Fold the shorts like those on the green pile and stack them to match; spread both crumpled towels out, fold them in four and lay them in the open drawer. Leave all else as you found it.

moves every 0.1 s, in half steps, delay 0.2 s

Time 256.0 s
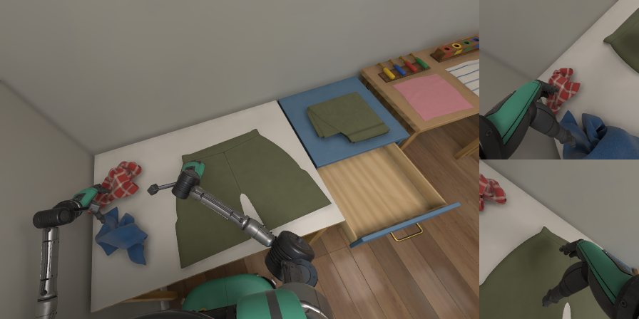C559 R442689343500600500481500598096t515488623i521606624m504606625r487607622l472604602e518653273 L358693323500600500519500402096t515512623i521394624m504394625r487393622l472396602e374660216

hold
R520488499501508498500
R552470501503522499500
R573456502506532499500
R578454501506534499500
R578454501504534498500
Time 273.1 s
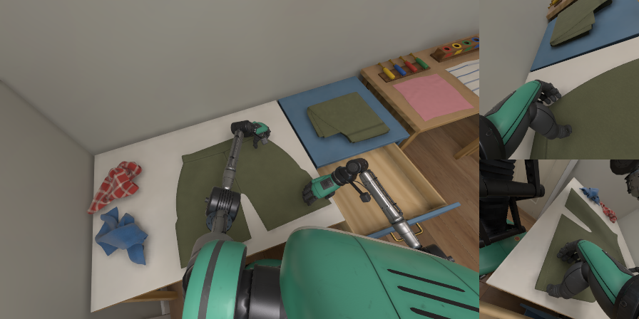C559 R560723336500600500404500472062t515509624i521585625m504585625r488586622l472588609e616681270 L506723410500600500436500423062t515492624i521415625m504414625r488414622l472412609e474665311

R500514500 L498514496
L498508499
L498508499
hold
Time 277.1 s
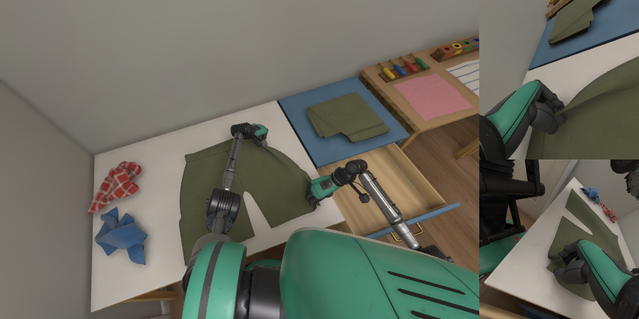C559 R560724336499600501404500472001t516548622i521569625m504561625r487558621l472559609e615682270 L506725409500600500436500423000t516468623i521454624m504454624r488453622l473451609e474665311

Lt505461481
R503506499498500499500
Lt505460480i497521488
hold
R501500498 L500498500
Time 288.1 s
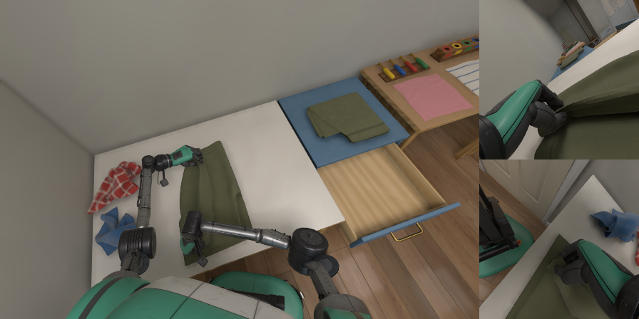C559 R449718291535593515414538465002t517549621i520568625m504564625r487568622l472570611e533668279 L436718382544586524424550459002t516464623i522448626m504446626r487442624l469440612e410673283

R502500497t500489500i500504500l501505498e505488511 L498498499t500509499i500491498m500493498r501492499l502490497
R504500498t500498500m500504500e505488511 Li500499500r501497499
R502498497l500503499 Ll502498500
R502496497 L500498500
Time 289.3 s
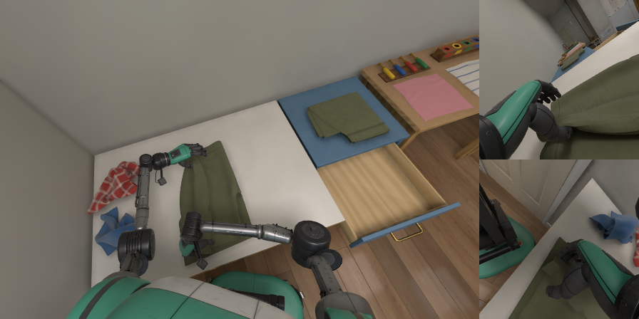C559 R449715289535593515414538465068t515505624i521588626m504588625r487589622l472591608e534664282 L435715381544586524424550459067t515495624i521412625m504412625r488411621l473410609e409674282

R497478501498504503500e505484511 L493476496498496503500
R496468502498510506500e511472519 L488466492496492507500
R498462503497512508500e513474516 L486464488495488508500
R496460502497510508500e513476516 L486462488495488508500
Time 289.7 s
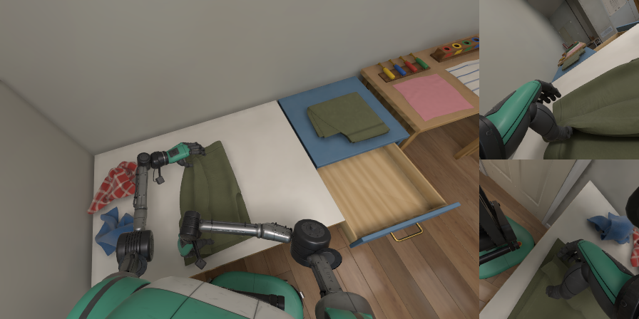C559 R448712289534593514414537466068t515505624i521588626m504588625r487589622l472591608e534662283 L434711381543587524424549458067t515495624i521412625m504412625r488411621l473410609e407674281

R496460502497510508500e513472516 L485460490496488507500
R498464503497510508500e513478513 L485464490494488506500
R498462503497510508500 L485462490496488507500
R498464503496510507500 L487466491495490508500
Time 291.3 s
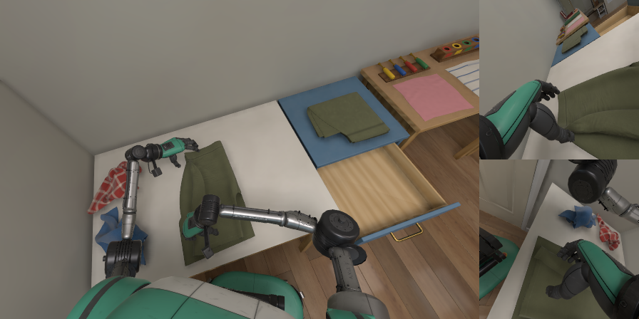C559 R455696298520598503402520493068t515505624i521588626m504588625r487589622l472591608e550656286 L428699375517597514423522440091t515506624i521400625m504400625r488401622l472401605e399675275

R544496539502524508500 L510508492485500519500
R544496539502524508500 L510510492485502519500
R544498539501522510500 L509510494485502519500
R543496540501522510500 L509510494486502517500
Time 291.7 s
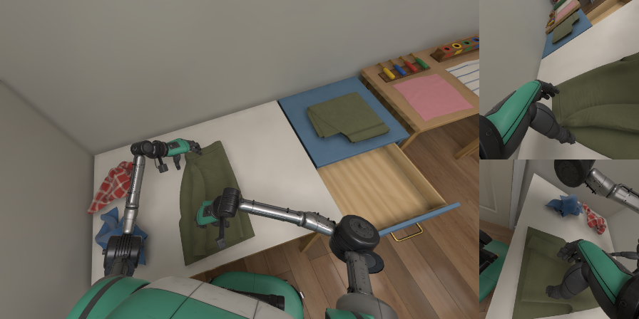C559 R464696306514599501402514511068t515505624i521588626m504588625r487589622l472591608e561657283 L430701374504600503421505439094t515508624i521399625m504399625r488399622l472399604e400672279

R543496540500524507500 L509510494486500517500
R542498537500524507500 L509510494485500519500
R542498537502522508500 L509510494485502519500
R544496539502522508500 L510512492486502517500
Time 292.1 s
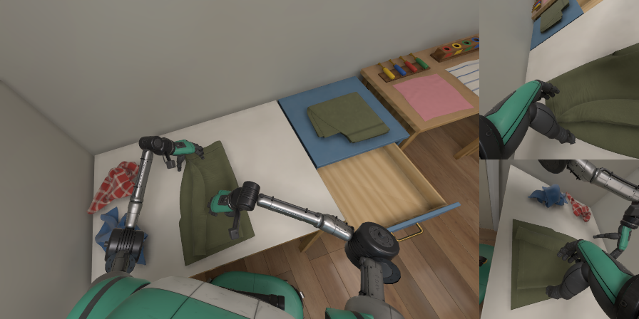C559 R473695314507600500404507528068t515505624i521588626m504588625r487589622l472591608e570657278 L431704372491599493421488440093t515508624i521399625m504399625r488399622l472399604e401670283

R542498537500524507500 L507512493488502518500
R535498537501524506500 L505516496492500512500
R527498535502522501500 L501524498
R524500533500522500500 L498526499
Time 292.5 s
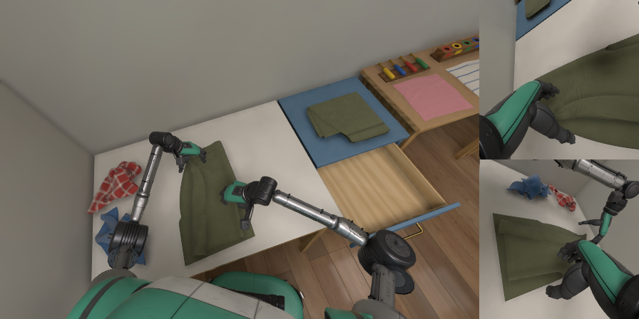C559 R482694322501600500410501544068t515505624i521588626m504588625r487589622l472591608e578658274 L432706370477596483423471443093t515508624i521399625m504399625r488399622l472399604e404667287

R524500533500524500500e508492498 L498528499
R526500534500524500500 L498528499
R526500534501524498500 L498526499
R527500532501524498500 L500526500
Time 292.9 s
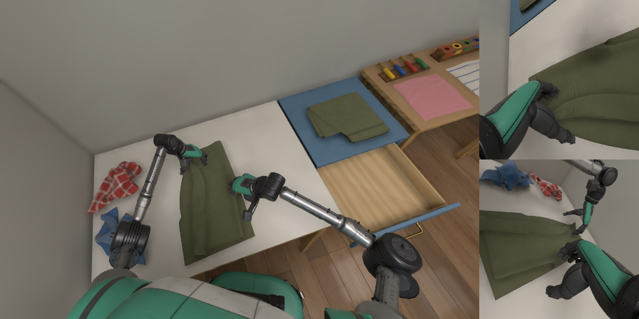C559 R488694329500600500419500559068t515505624i521588626m504588625r487589622l472591608e580657272 L432712370475595482423469444093t515508624i521399625m504399625r488399622l472399604e405668287

R524498530500522500500 L497524498
R520500525500520500500 L486514493
R514502519500520500500 L474504488
R509502515500520500500 L468500486
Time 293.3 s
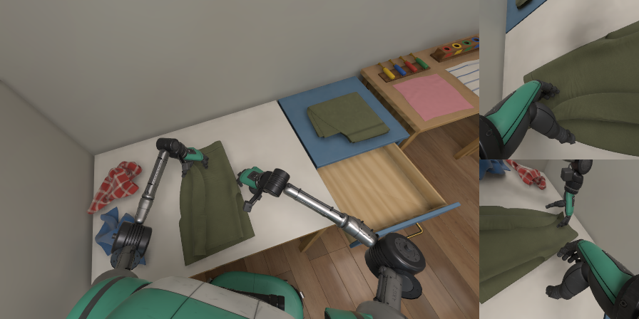C559 R494694336500600500430500572068t515505624i521588626m504588625r487589622l472591608e581656272 L432717369475595482423469444093t515508624i521399625m504399625r488399622l472399604e406669286

R509500515501520498500 L467500485
R511500517501520498500 L467498485
R512502515500518500500 L469498485
R510502514500518500500 L468500486
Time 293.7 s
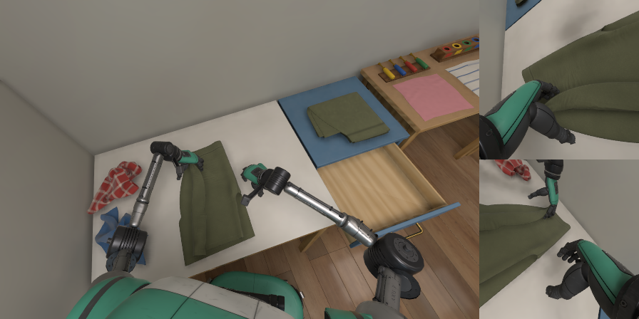C559 R497695340500600500442500581068t515505624i521588626m504588625r487589622l472591608e580657272 L425718367475595482423469444093t515508624i521399625m504399625r488399622l472399604e402670283

R509500515500520500500 L468500486
R511500517500520500500 L468498486
R511502517500520500500 L468500484
R511502517501520498500 L469500485
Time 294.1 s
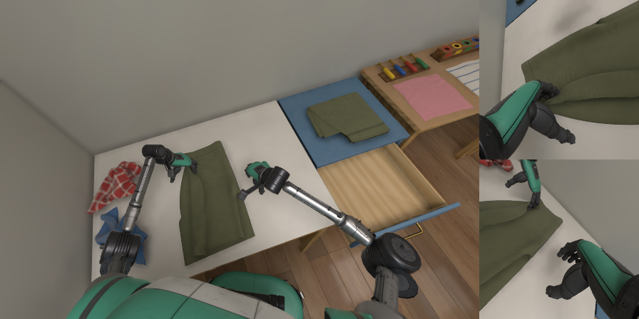C559 R499695344500600500454500589068t515505624i521588626m504588625r487589622l472591608e579658273 L419718364475595482423469443093t515508624i521399625m504399625r488399622l472399604e398670279

R512500515501518498500 L468498484
R511500512502516501500 L473498475
R508500510502514501500 L477498466
R509500508500512500500 L480500458
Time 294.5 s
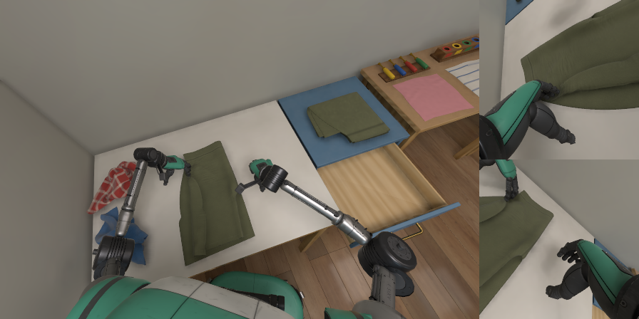C559 R502696347500600500467500595068t515505624i521588626m504588625r487589622l472591608e577658273 L412718361475595482423469443094t515508624i521399625m504399625r488399622l472399604e394670276

R509498508500510500500 L480500458
R507498507500510500500 L490500457
R506500506501512498500 L500500460
R506500506500512500500 L505500460
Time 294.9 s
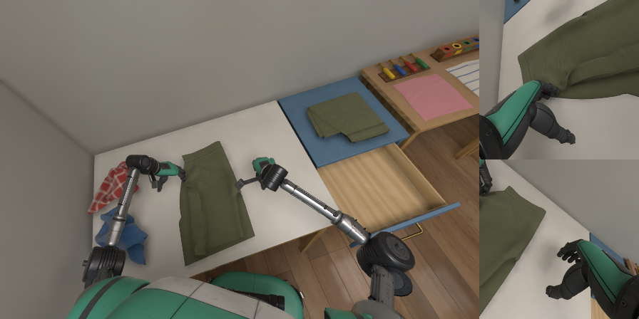C559 R503696349500600500477500597068t515505624i521588626m504588625r487589622l472591608e577659273 L407718353475595482423470443094t515508624i521399625m504399625r488399622l472399604e388672268

R506500506500512500500 L505498460
R507498507500512500500e498494506 L504500457
R507500504500512500500 L504500457
R507500504500510500500 L504500457
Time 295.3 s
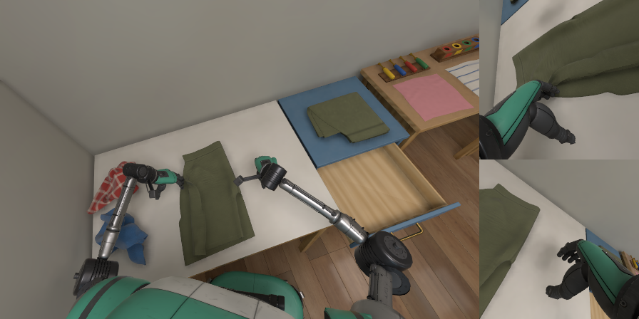C559 R505696351500600500485500599068t515505624i521588626m504588625r487589622l472591608e575659274 L407718344475595482423470443094t515508624i521399625m504399625r488399622l472399604e384673260

R504500505500510500500 L506498458
R506498506500512500500 L505498460
R506498506500512500500 L503500459499502502500
R507500507500512500500 L504500457
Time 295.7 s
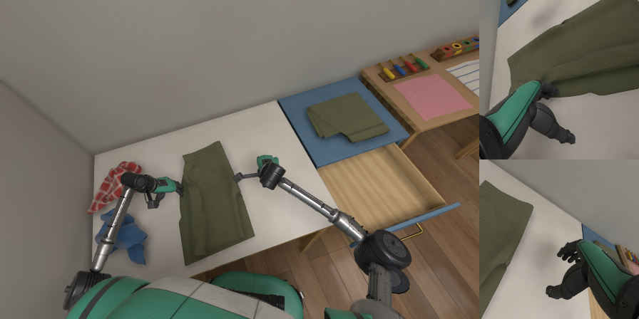C559 R506696352500600500493500600068t515505624i521588626m504588625r487589622l472591608e575659275 L408718335476595482423470443094t515508624i521399625m504399625r488399622l472399604e381673252

R508500505501510498500 L506500461
R503500502501506498500 L504500476
R500500500500502500500
hold
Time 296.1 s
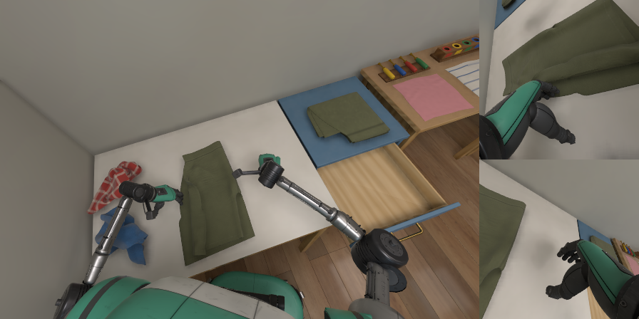C559 R508696353500600500502500600068t515505624i521588626m504588625r487589622l472591608e574659275 L409718326475595482423469444094t515508624i521399625m504399625r488399622l472399604e378673244

hold
hold
L505478503501496498500
L509458508501492498500
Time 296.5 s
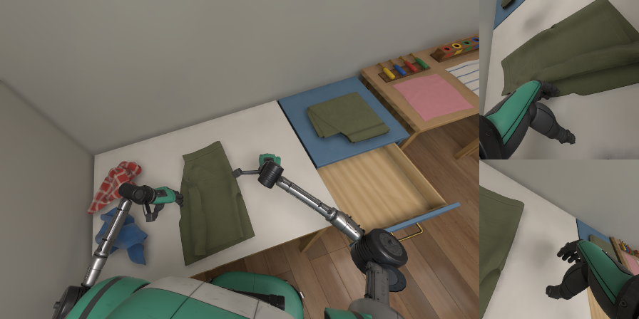C559 R508696353500600500503500600068t515505624i521588626m504588625r487589622l472591608e574659275 L409718325475595482423469444094t515508624i521399625m504399625r488399622l472399604e378672243

L511448512501490498500
L513452516501490498500
L534470532502486497500
L556490549502482497500
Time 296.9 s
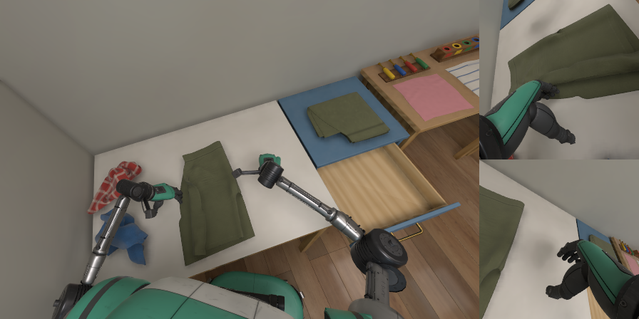C559 R508696353500600500503500600068t515505624i521588626m504588625r487589622l472591608e574659275 L411711327477595481426470440094t515508624i521399625m504399625r488399622l472399604e377672245

L567500558501480498500
L568502561503480499500e551524560
L569502559504480498500
L565502554504480498500
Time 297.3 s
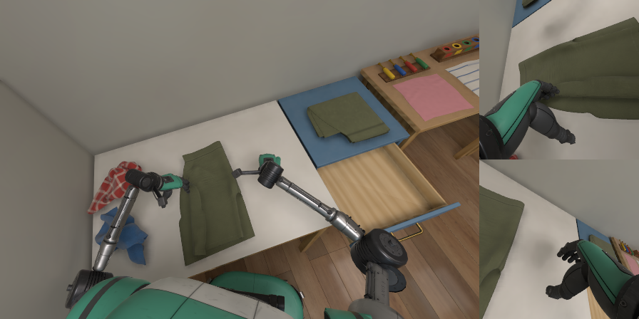C559 R508696353500600500503500600068t515505624i521588626m504588625r487589622l472591608e574659275 L421707336481596480433472431094t515508624i521399625m504399625r488399622l472399604e383674255

L539500535
L514500512501496498500
hold
L499500497
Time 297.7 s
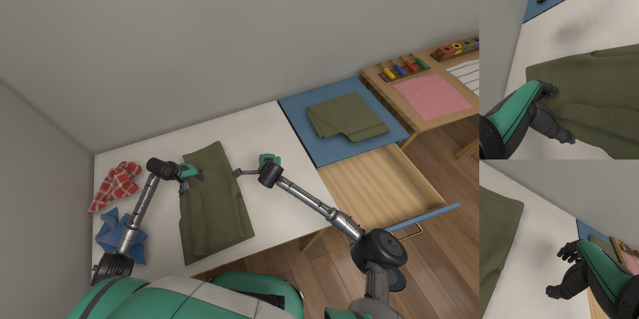C559 R508696353500600500503500600068t515505624i521588626m504588625r487589622l472591608e574659276 L434708347484596479442473423094t515508624i521399625m504399625r488399622l472399604e393677266

hold
R503500499 L502500501 B500499501
R506500499500502500500 L504500501 B501499503
R508498496 L507498500500502500500 B502499505
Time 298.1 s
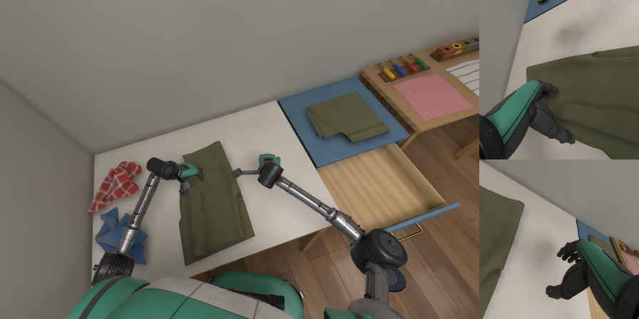C559 R508696353500600500503500600068t515505624i521588626m504588625r487589622l472591608e574659276 L434708347485597479442474423094t515508624i521399625m504399625r488399622l472399604e393677266

R511498495500504500500 L509498501500504500500 B502499507
R512500493 L512500503500504500500 B502499509
R515500491500504500500 L515500503500504500500 B503498511
R519498489500506500500 L518500502500504500500 B503498512
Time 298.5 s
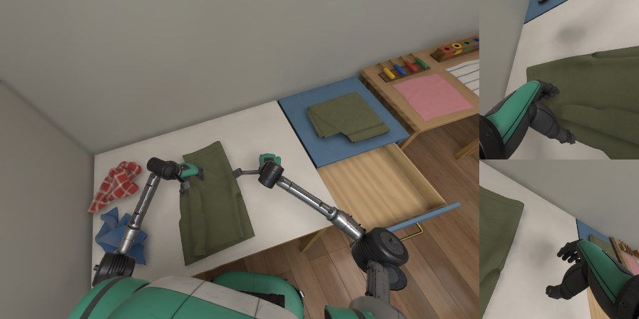C559 R508696354500600500503500600068t515505624i521588626m504588625r487589622l472591608e574659276 L434708347484597479442474423094t515508624i521399625m504399625r488399622l472399604e394677266

R522500488500506500500 L519500503500506500500 B504498514
R523500487500506500500 L522500503500508500500 B504497516
R523500487498506499500 L522500503501508498500 B505497518
R529500485498508499500 L526498505501506498500 B505497519
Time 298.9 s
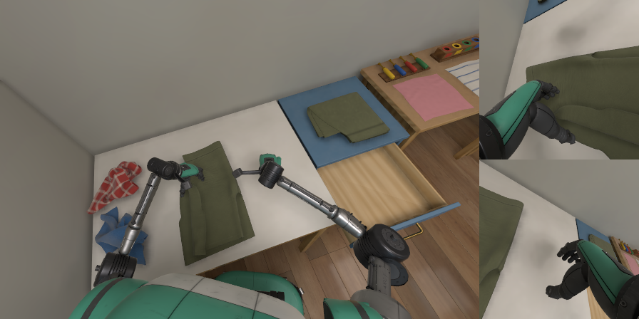C559 R508696353500600500504500600068t515505624i521588626m504588625r487589622l472591608e576660279 L434708347484596479442474423094t515508624i521399625m504399625r488399622l472399604e395678265

R530500484500508500500 L528498504500508500500 B505497520
R528500483500508500500 L528500504500508500500 B505496521
R531500482500508500500 L529500503500508500500 B506496522
R534498481500510500500 L531498504500510500500 B506496523
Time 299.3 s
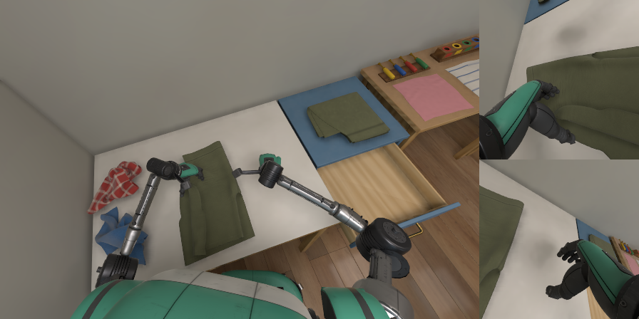C559 R508696353500600500503500600068t515505624i521588626m504588625r487589622l472591608e579660283 L434708347485597479442474423094t515508624i521399625m504399625r488399622l472399604e396678265

R534500481500510500500e527492484 L532500506500510500500 B506496524
R532500480498510499500 L532500506500510500500 B506496524
R535498480498510499500 L533498505502508501500 B506496524
R535500480500510500500 L533500505500508500500 B506496524
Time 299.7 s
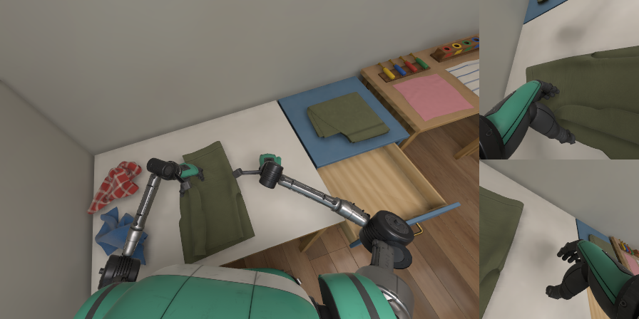C559 R508696353500600500503500600068t515505624i521588626m504588625r487589622l472591608e582659288 L434708347485597479442474423094t515508624i521399625m504399625r488399622l472399604e398678264

R533500479500508500500 L533500505500510500500 B507496524
R534500481500508500500 L533500505500510500500 B507496524
R534500484500510500500 L530500505500510500500 B506496524
R534500481498510499500 L531500504501510498500 B506497524
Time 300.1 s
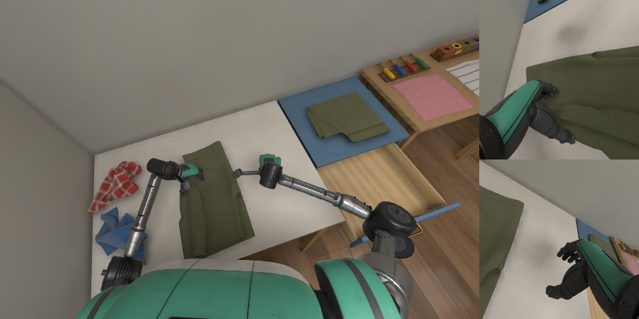C559 R508696353500600500503500600068t515505624i521588626m504588625r487589622l472591608e585658294 L434708347484597479442474423094t515508624i521399625m504399625r488399622l472399604e400678263

R530498479498508499500 L529498503501508498500 B506497523
R529498481500508500500 L527498503500508500500 B506497521
R530500484500508500500 L526500505500508500500 B505496520
R529500485500508500500 L528500504500508500500 B505496519
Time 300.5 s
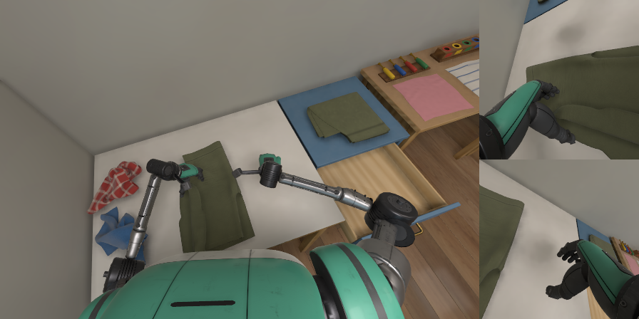C559 R507696353500600500503500600068t515505624i521588626m504588625r487589622l472591608e587657299 L434708347485597479442474422094t515508624i521399625m504399625r488399622l472399604e402678262

R526500486500508500500 L524498504500506500500 B505497518
R523498487500506500500 L522498503500506500500 B504498517
R518498488498506499500 L518500502500506500500 B504498515
R517500489498506499500 L516500501500506500500 B503498513
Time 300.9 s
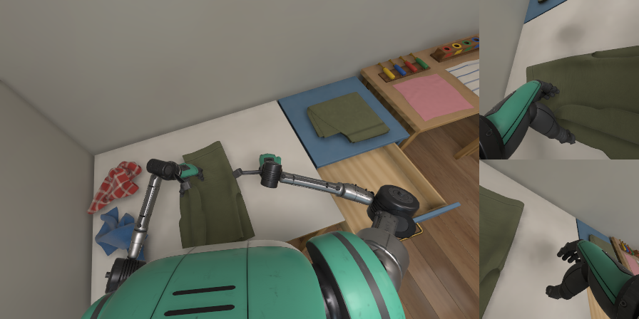C559 R508696354500600500503500600068t515505624i521588626m504588625r487589622l472591608e589655304 L434708347484597479442474422094t515508624i521399625m504399625r488399622l472399604e404678262

R515500491500504500500 L515500503 B503498511
R514500493500504500500 L513500502500504500500 B502498510
R512498493 L512498500 B502498508
R508498496 L507498500 B501499506
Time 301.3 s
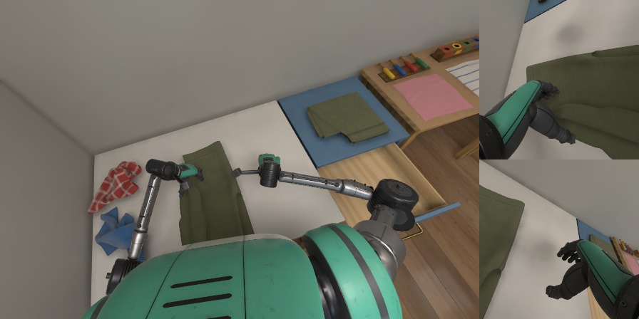C559 R507696353500600500503500600068t515505624i521588626m504588625r487589622l472591608e590654308 L433708347484597479443474422094t515508624i521399625m504399625r488399622l472399604e405678262

L504500501
R501500498 L502500501501502498500 B501500501
R501500498500502500500
L500500500500500500500
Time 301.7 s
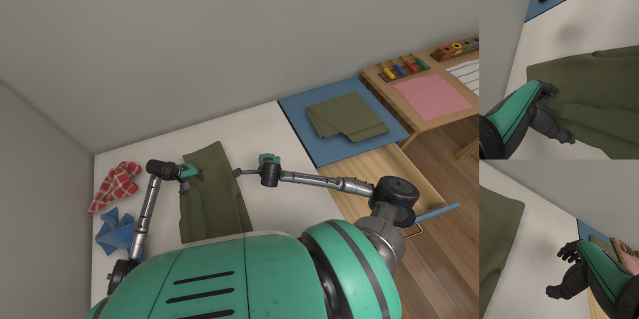C559 R507696354500600500502500600068t515505624i521588626m504588625r487589622l472591608e590653309 L433708346484597479443474422094t515508624i521399625m504399625r488399622l472399604e405678261

R500500500500500500500 L500500500
hold
hold
L498514499
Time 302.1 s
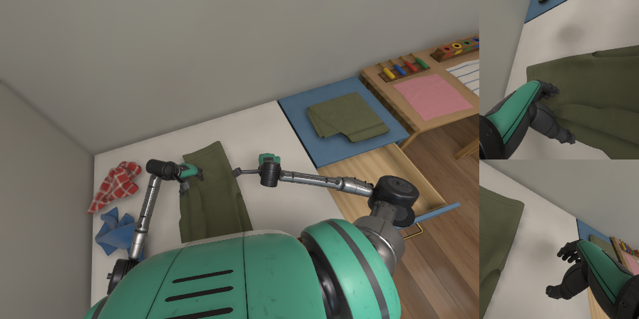C559 R507696354500600500503500600068t515505624i521588626m504588625r487589622l472591608e590653309 L433708347485597479442474422094t515508624i521399625m504399625r488399622l472399604e405678261

L496528499
L496536499
L496534499
L496534499
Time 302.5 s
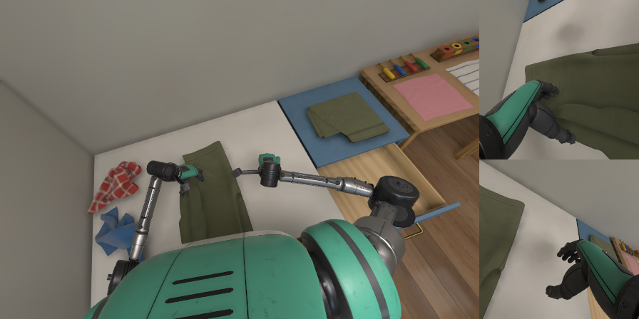C559 R507696354500600500503500600068t515505624i521588626m504588625r487589622l472591608e590653309 L433711347485597479442474422094t515508624i521399625m504399625r488399622l472399604e405679261

L494532498
L487520491
L478506483
L473498480
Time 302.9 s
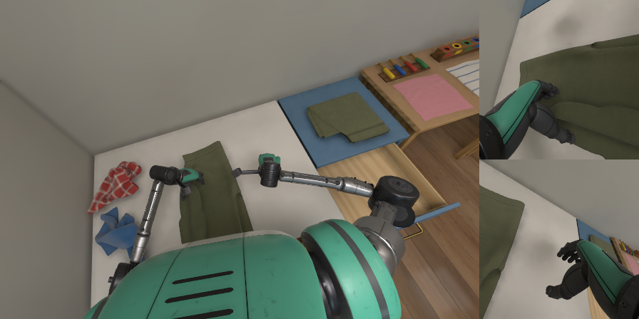C559 R507696354500600500503500600068t515505624i521588626m504588625r487589622l472591608e590653309 L432718347485597479442474422094t515508624i521399625m504399625r488399622l472399604e406680259

L471498479
L473500480
R499500502500498500500 L474500478
R493500507500496500500 L482500469500502500500
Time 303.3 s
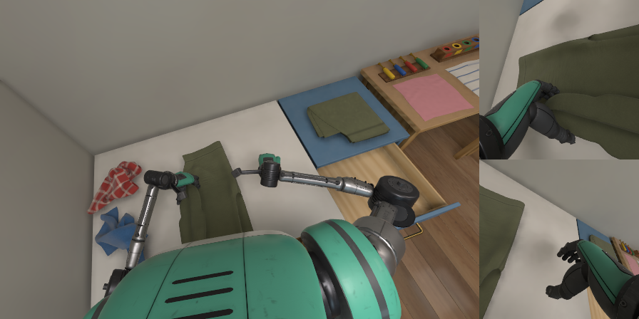C559 R507696354500600500503500600068t515505624i521588626m504588625r487589622l472591608e590653309 L427719343485597480442474422094t515508624i521399625m504399625r488399622l472399604e402680254

R484502513500494500500 L490498460500506500500
R479502517500494500500 L494498458499508502500
R478502519500492500500 L494500458499508502500
R477504521502492501500 L500500457498508499500
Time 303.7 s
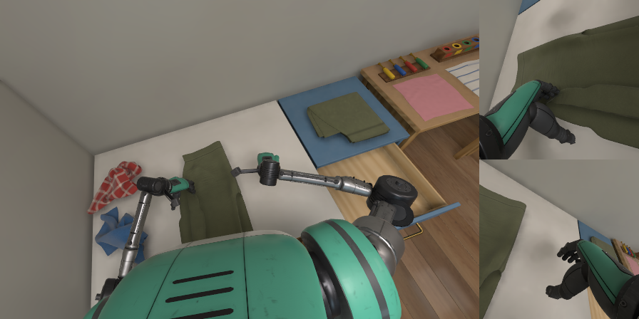C559 R506696355500600500500500600068t515505624i521588626m504588625r487589622l472591608e589654310 L422719336484597480441475423094t515508624i521399625m504399625r488399622l472399604e399680248

R476504522502492501500 L502500456498508499500
R475504524500490500500 L505500456500508500500
R473504523500490500500 L505500456500510500500
R473504523500492500500 L505500456497510501500
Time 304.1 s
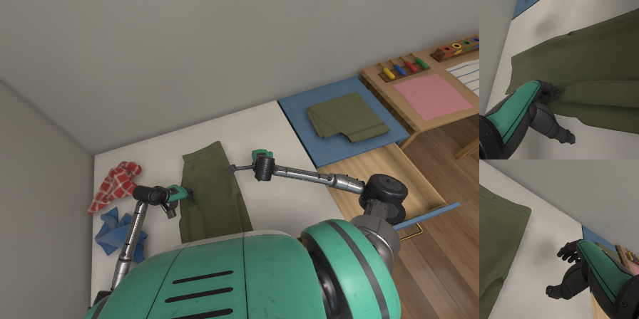C559 R501697360500600500494500600068t515505624i521588626m504588625r487589622l472591608e585656312 L422719327483597481437475427094t515508624i521399625m504399625r488399622l472399604e396680240

R473504523502492501500 L507500457498510499500
R475504524502490501500 L507500457500510500500
R476504522500490500500 L507500457500512500500
R476504522500492500500 L507500457498512499500
